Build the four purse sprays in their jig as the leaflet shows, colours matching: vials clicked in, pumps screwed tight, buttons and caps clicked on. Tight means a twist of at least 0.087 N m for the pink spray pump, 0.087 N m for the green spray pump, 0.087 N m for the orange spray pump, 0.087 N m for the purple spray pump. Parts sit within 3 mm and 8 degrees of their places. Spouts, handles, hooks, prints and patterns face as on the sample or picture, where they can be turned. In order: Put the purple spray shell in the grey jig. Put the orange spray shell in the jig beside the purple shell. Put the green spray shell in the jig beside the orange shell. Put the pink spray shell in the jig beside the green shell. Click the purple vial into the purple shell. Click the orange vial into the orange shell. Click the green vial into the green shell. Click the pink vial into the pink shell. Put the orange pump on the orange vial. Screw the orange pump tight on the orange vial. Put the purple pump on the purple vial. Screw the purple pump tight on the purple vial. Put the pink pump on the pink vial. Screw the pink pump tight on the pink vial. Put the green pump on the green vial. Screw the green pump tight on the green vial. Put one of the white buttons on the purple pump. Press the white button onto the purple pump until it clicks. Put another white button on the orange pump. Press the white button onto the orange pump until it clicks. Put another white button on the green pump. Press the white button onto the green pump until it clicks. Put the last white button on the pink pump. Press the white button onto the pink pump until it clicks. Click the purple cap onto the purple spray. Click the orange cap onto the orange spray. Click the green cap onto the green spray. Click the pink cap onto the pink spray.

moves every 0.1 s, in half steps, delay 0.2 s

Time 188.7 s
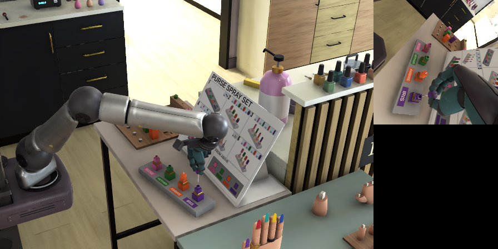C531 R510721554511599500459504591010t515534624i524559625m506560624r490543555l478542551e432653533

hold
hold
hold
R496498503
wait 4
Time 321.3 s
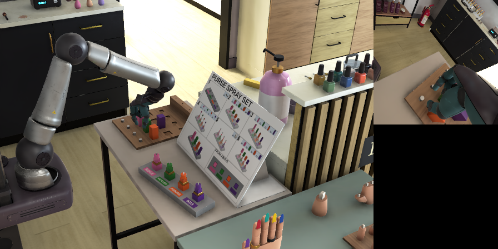C531 R454734644500600499419500559013t515527624i515566625m506543574r490540566l479539560e410639595

hold
hold
hold
R500516498
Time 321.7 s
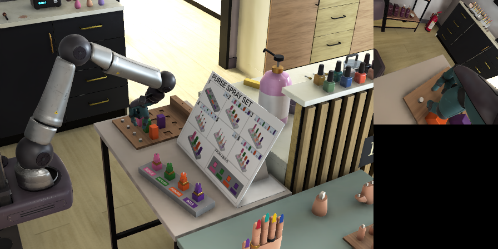C531 R454735645500600500415500553013t515527624i515566625m506543574r490540566l479539560e412640598

R500536498
R500558498
R500570498
R499568496
R499558496
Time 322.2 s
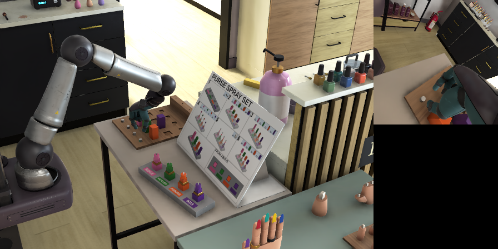C531 R454740645500600500415500553013t515527624i515566625m506543574r490540566l479539560e414642599

R498536498
R498518498
hold
hold
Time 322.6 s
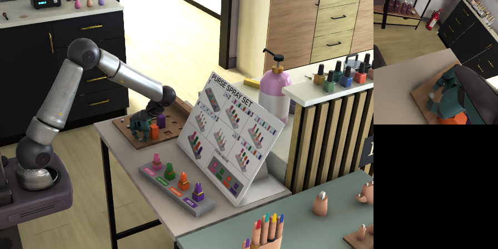C531 R454750645500600500415500553013t515527624i515566625m506543574r490540566l479539560e418645602

Rt500505500i500496500
hold
Rt500505500i500495500
Rt500504500i500494500
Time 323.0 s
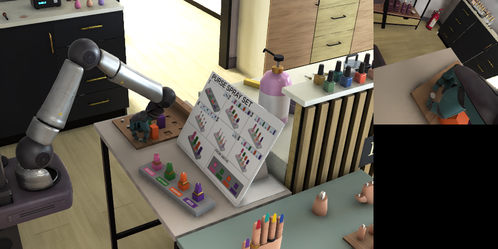C531 R454751645500600500415500553011t515529624i515565626m506543574r490540566l479539560e418645602

Rt500504500i500494500
Rt500504500i501493500
Rt500499500i501492499
Rt500498500i501492499
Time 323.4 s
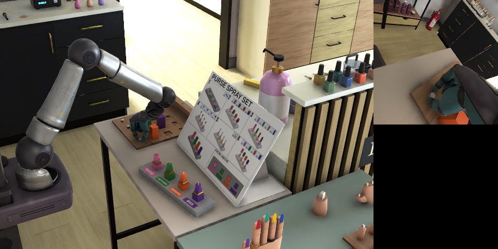C531 R454751645500600500415500553004t515533624i515561626m506543574r490540566l479539560e418645602

Rt500503499i501494498
Rt500508498i501491497m501500498r500500498l500500498
R501498496i501494498m501500497r500500497
R501484496t501508498i501494498r500500497l501500497
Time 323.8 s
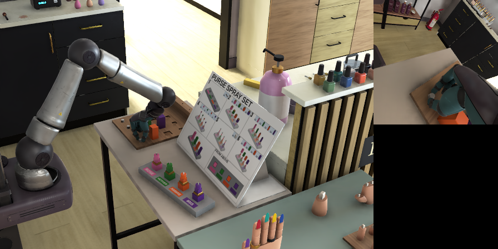C531 R454751645500600500415500553003t515532625i516557626m506543574r490540566l479539560e418645602

R502466491500504500500m500500497r500500497e485488495
R515446473500516500500i501493498m500500497r500500497l500500498
R529436449500532500500m500500497l500500498
R545440422500554500500
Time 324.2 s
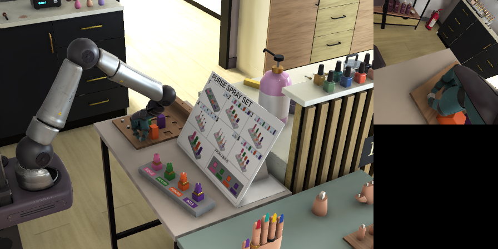C531 R454748645500600500416500554002t515533624i516557626m507543570r490540562l479539556e417645601

R558448405500572500500m500501498r500501498l500501498
R564458393500588500500
R565464389500598500500
R567470387500606500500e462470451
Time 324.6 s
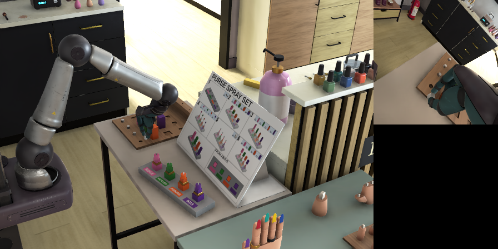C531 R462738633500600500436500577002t515533624i516557626m507544567r490540560l479540554e413639593

R567472385500610500500e457474458
R567474387500610500500
R567474387500606500500
R567474387500598500500
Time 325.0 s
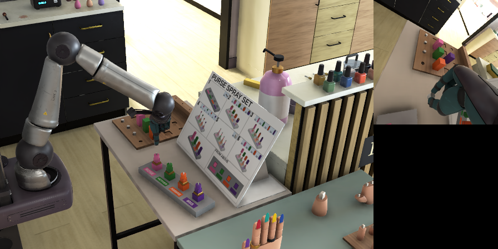C531 R473734614500600500491500600002t515533624i516557626m507544567r490541559l479540554e407634585

R569474384500588498500
R569474386500568498500
R567474387498550498500
R569474386498530500500e543514502
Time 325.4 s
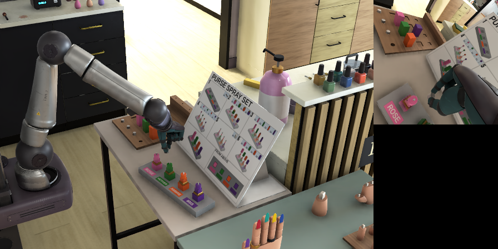C531 R484729596499600500545500589002t515533624i516557626m507544567r490541559l479540554e402631579

R567476387e564522502
R569480386e576528495
R567484387e583532485
R565490389e583536477
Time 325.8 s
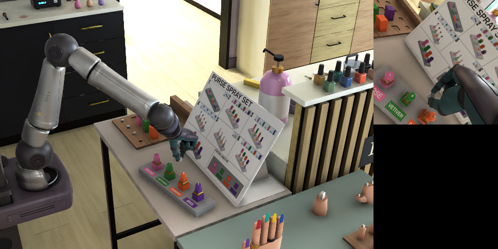C531 R496725577499600500560501580002t515533624i516557626m507544567r490541559l479540554e408633579

R559498396e580538474
R545510420e567536476
R530518447
R515516473
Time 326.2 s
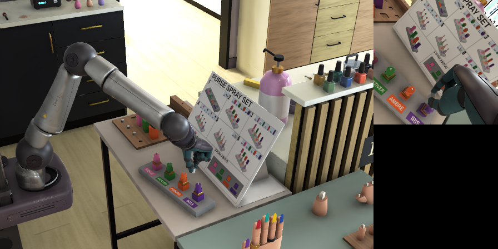C531 R507724560499600500560501580002t515533624i516557626m507544567r490541559l479540554e421639576

R506510489500500498500
hold
R498500498
hold
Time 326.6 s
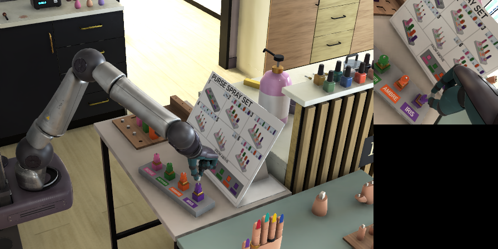C531 R510727555500600500560501580002t515533624i516557626m507544567r490541559l479540554e427642573

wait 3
R498498500
hold
hold
R498508500502500500500
R498516500504502497500t502507498i501494498m500500499r499501500
R498522500
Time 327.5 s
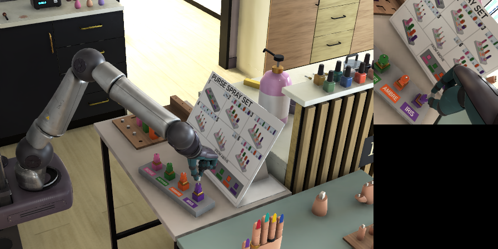C531 R510727555500600499560501580002t515533624i516557626m507544567r490541559l479540554e427642573

R498522500
hold
hold
hold
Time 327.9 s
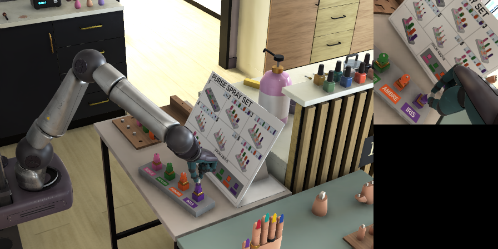C531 R510730555501600501560499580002t516534624i516557626m507544566r490542559l478540554e428643573

Rt501505499i501495499
Rt500502500i500498500
Rt500499500i500501500
Rt500497500i500503500
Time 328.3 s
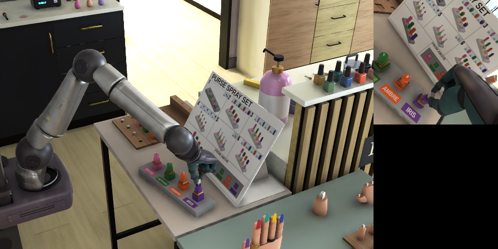C531 R510730555501600501561499580002t516534624i516558626m507544566r490542559l478540554e428643573

Rt500495499i500505499
Rt500494500i499508499m500500502r500500502l500500502
Rt499498500i499505499m500501504r500501503l500500503
Rm500499506r500500503l500500503
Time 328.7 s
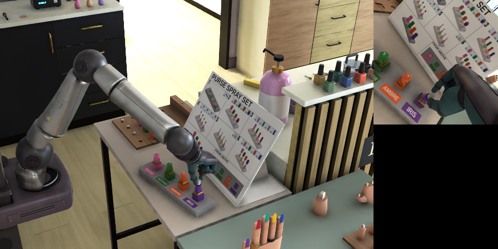C531 R510731555501600501561499580007t516531624i516560626m507544566r490542559l478540554e428643573

hold
R498490500i500499500m499499504r500500502l500500502
R498482498r500500502
R495478495
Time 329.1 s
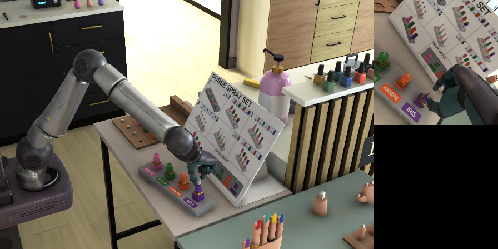C531 R510731555501600501561499580011t515528624i515565625m507544572r490542562l478540557e428643573

R492478489498500502500r500499501
R486486482r500499501l501499501
R483494477
R484504481r500499501
